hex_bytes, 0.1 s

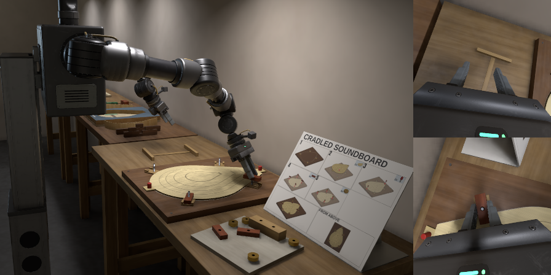R 191 521 1454, 47 84 -28, -51 0 -86, 23. L -169 439 1949, 52 80 31, 52 0 -86, 56. Base. Camera 593, 1 26 97, 100 -4 0

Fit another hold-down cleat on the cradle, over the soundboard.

7DE7FB840800800800FEF8008008008008008007E9800800800
